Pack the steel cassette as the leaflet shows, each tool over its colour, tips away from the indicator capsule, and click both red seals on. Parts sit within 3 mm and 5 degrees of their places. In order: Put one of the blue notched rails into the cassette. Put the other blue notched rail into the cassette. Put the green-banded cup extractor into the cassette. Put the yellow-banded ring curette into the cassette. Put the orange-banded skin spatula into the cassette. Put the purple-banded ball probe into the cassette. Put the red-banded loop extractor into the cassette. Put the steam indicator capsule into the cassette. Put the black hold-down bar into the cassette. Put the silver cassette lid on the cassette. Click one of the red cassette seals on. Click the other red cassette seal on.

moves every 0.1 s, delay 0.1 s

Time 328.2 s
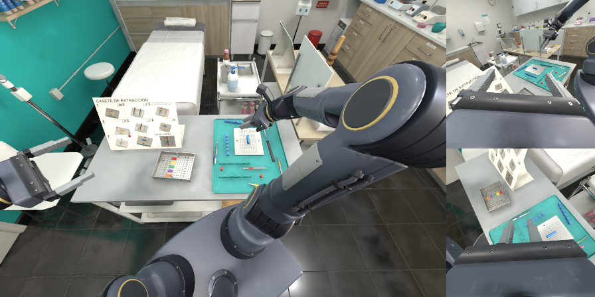C555 R518620364441575529543499590028e549531281 L406589304568516572567527431110e413536217 E468555

R506520521492498483500
R506520522492498482500
R505522526492498482500
R506525530493497482500
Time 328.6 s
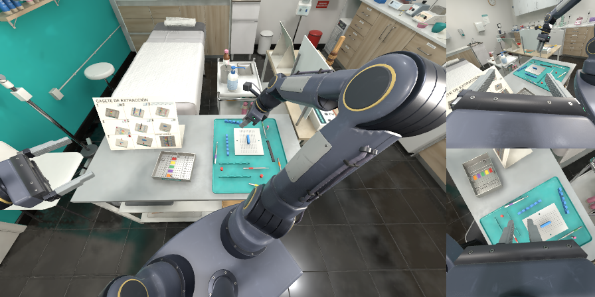C555 R520629373461590517540500592028e556535295 L406589304568516572567527431110e413536217 E468555

R506529536494496484500
R506532541495496487500
R504533543498496493500
R503533543500496499500e505536547
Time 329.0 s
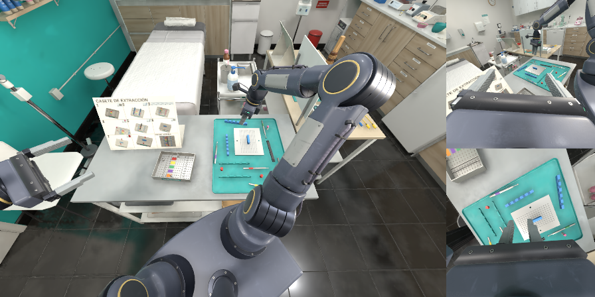C555 R522641389479597508535500594028e561545317 L406589304568516572567527431110e413536217 E468555

R502531542503495506500e511538539
R500530542504495512500e515541533
R499528541505496516500e518544528
R498526539506496518500e521549525
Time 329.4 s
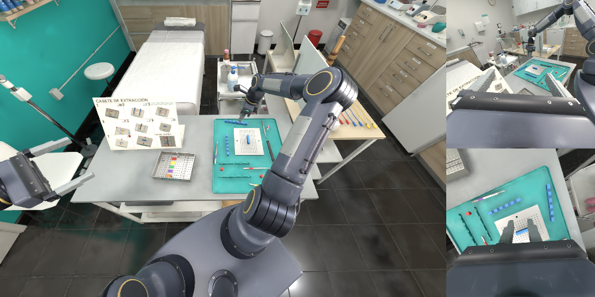C555 R522654406468594509528501596028e565561334 L407589304568516572567527431110e413536217 E468555

R499524538506496519500
R498523537506496519500
R498523537505496519500
R498522536505496519500
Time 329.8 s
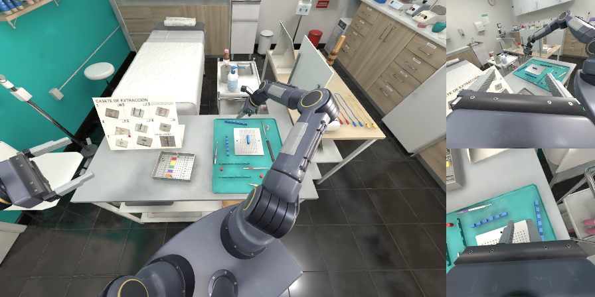C555 R520665422444582512522501598028e571582344 L407589304568516572567527431110e413536217 E468555

R499518530504497516500
R499514523504498512500
R499507513503499508500
R499503506
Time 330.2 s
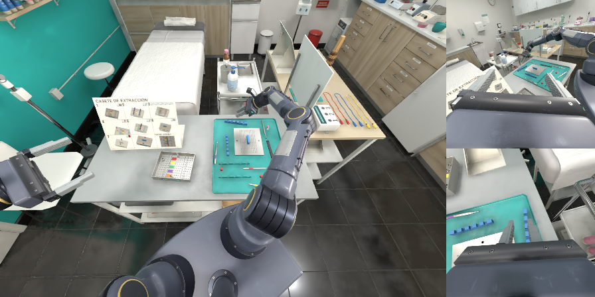C555 R520672434428569513518500598028e569605352 L407589304568516572567527431110e413536217 E468555

R500500502
hold
hold
hold
hold
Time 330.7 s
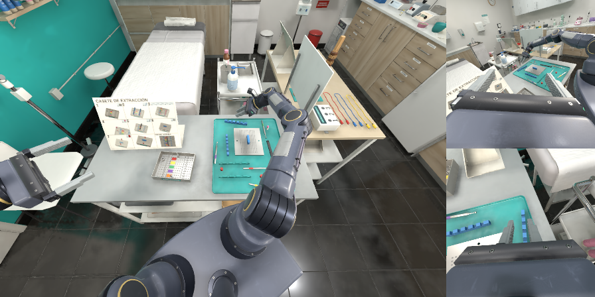C555 R520673435427567513518500598028e568609353 L407589304568516572567527431110e413536217 E468555

R500498498500500501500
R499497498
hold
hold
hold
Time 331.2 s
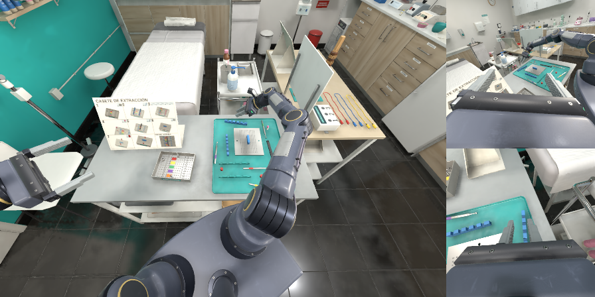C555 R519672435427567513518500598028e568609353 L407589304568516572567527431110e413536217 E468555

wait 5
R499505500
R498512502
R497519503500500499500
R497521503
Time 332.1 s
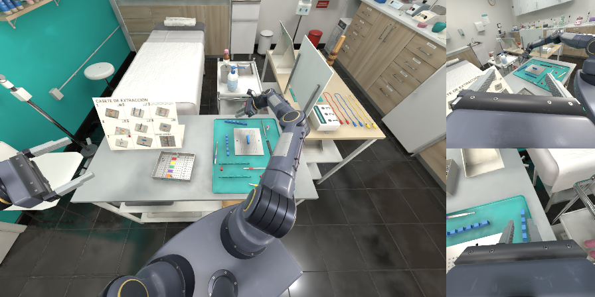C555 R519676436427567513518500598028e567611353 L407589304568516572567527431110e413536217 E468555

R498521502
R499521501
R500520500
R500519500
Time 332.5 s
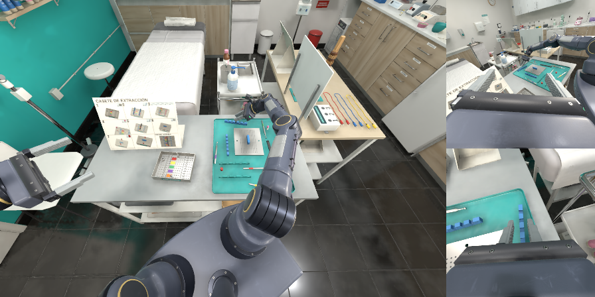C555 R518685437427567513518500598028e563619355 L407589304568516572567527431110e413536217 E468555

R499516500
R499514499
R500510499
R500506499
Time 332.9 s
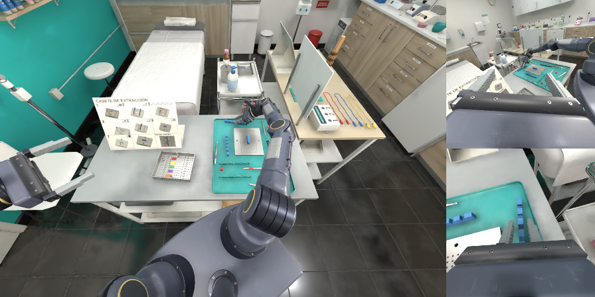C555 R518692437427567513518500598028e559625356 L407589304568516572567527431110e413536217 E468555

hold
hold
R500499498500500500472
hold
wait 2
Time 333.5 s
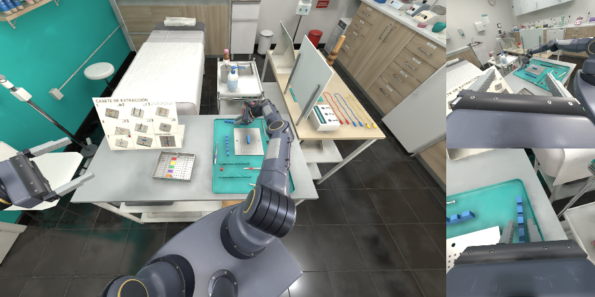C555 R518693437427567513518500598028e558627356 L407589304568516572567527431110e413536217 E468555

R500498499
hold
hold
hold
R500487499
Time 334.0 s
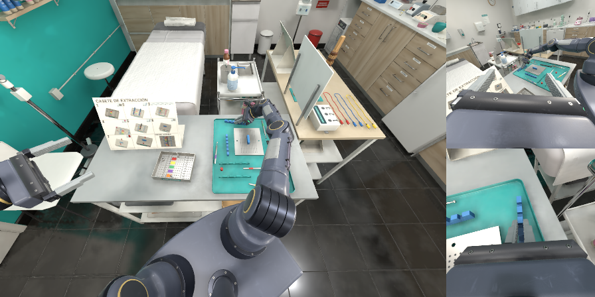C555 R518693437427567513518500598011e558627356 L407589304568516572567527431110e413536217 E468555

R500475498
R497463495501502500500e525465493
R491459489500505500500e531457488 Le500500501
R483464482500509500500
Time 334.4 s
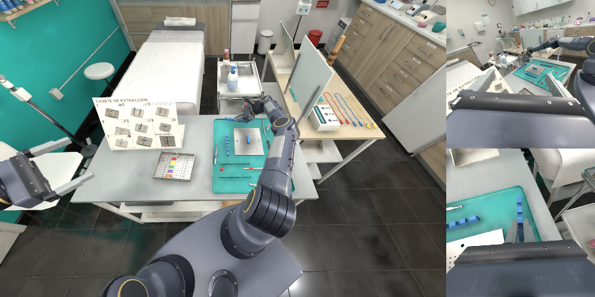C555 R518685437427567514519500598011e563619355 L407589304568516572567527431110e413536217 E468555

R477476476500512500500
R472486470500514500500
R468492465500517500500
R465496462500519501500
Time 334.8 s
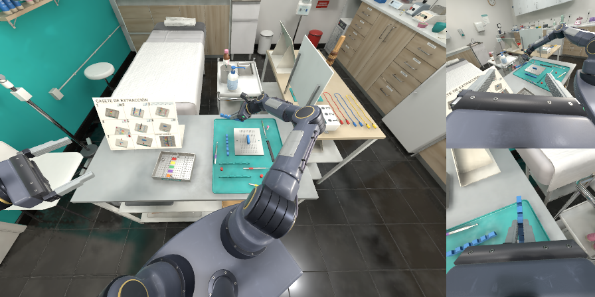C555 R509674428431568526534500594011e575599348 L407589304568516572567527431110e413536217 E468555

R463498460500519501500
R462499459500520500500
R463499460500520500500
R464499460500520500500
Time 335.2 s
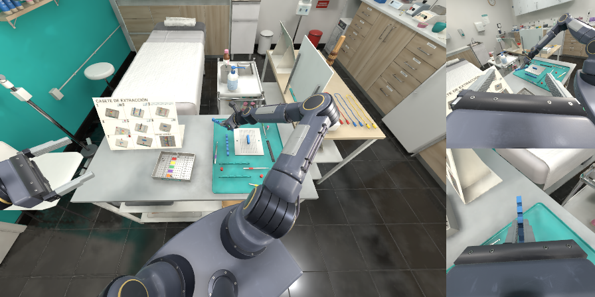C555 R495673413440567543559500581011e573584344 L407589304568516572567527431110e413536217 E468555

R465499460500520500500e452474510
R465499460500520499500e446479511
R466499461500520499500
R465500460500521499500
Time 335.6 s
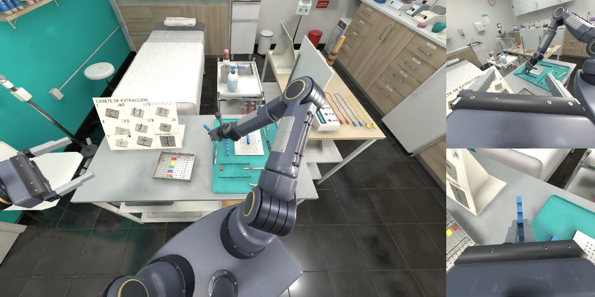C555 R480673397454567559579500561011e555574348 L407589304568516572567527431110e414536217 E468555

R466499460500521500500
R466499460500520500500
R466499460500520500500
R466500459500520499500
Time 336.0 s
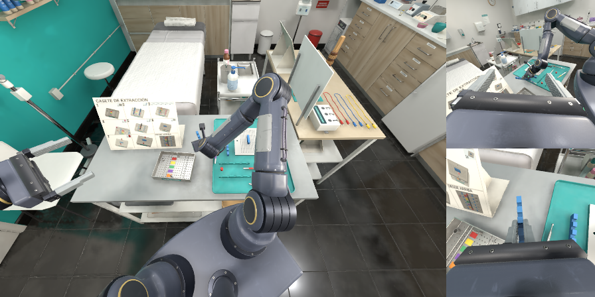C555 R466673380473567569593501536011e533575353 L407589304568516572567527431110e414536217 E468555

R466499459500520499500
R467501460501520500500
R470504463501518500500
R476509469500515500500
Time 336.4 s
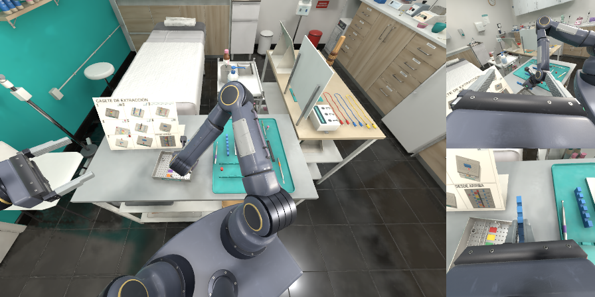C555 R453673364494567574600500509011e507583352 L407589304568516572567527431110e414536217 E468555

R486511481500509500500
R494511492
R499507498
R501504500
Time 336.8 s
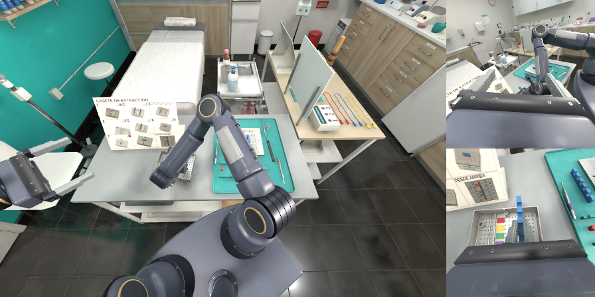C555 R446678355505567574600499494011e492590348 L407589304568516572567527431110e414536217 E468555

hold
hold
hold
R501499499500501500500
hold
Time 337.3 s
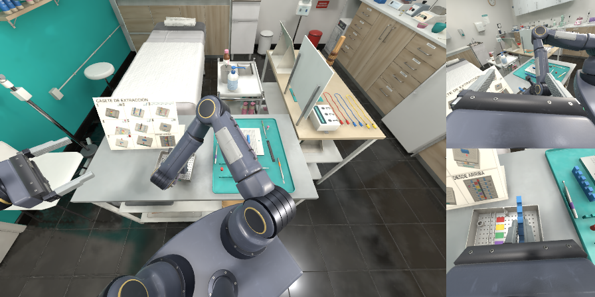C555 R446679355505567574600500494011e492591348 L407589304568516572567527431110e414536217 E468555

hold
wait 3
R501500499
R502501498
R502505497500501500500
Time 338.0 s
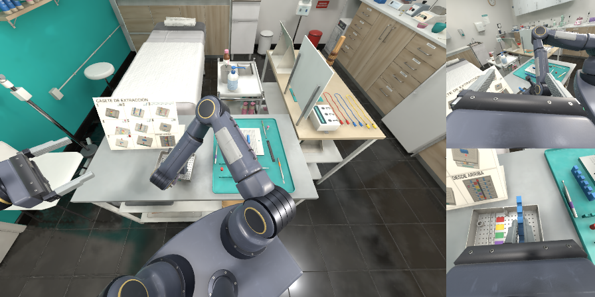C555 R446679355506567574600499493011e492591348 L407589304568516572567527431110e414536217 E468555

R502509498
R501511499
R501511499
R501512499500500501500
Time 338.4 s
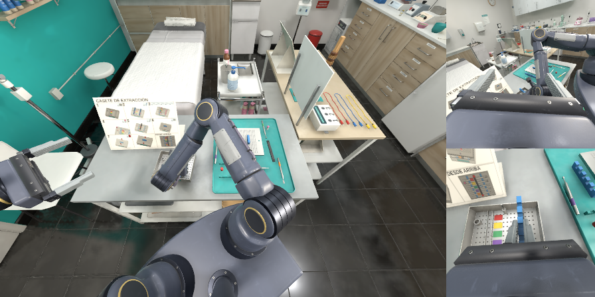C555 R446683354506567574600499492011e490593348 L407589304568516572567527431110e414536217 E468555

R501512499
R501512500
R501512500
R501511500
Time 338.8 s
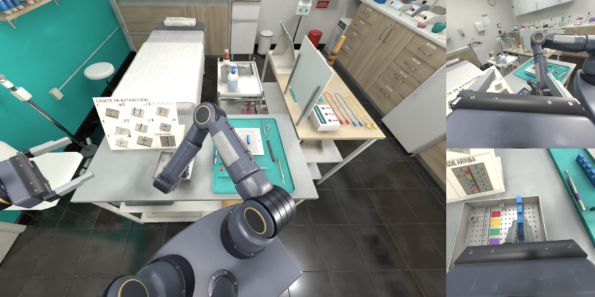C555 R446688354506567574600500492011e489597348 L407589304568516572567527431110e414536217 E468555

R501511499
R501508499
R501504500
hold
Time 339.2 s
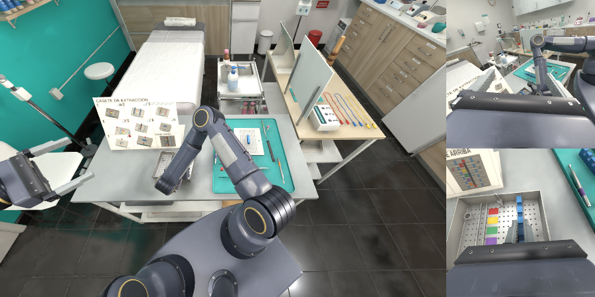C555 R446692354506567574600500492011e487601348 L407589304568516572567527431110e414536217 E468555

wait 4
R502499500
hold
R502500500
hold
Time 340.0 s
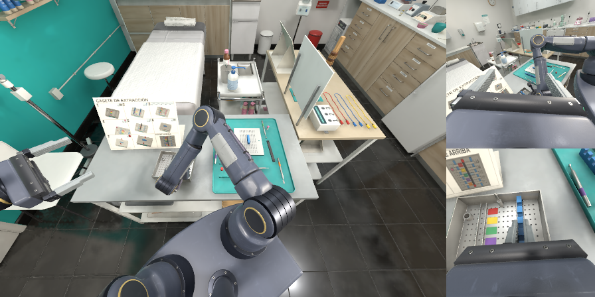C555 R446692354506567574600500492011e488601348 L407589304568516572567527431110e414536217 E468555

hold
R501499499500500500510
R501499499500500500509
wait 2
R501498500
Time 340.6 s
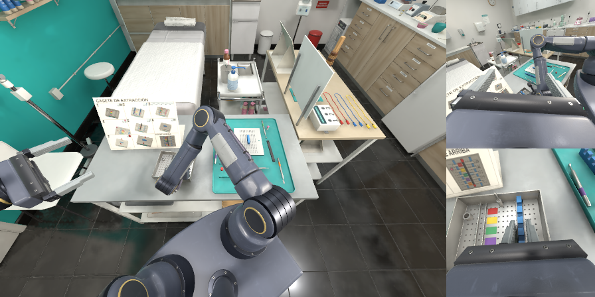C555 R446692354506567574600500492021e487601348 L407589304568516572567527431110e414536217 E468555

R501490500
R501479500
R502468500
R505462501
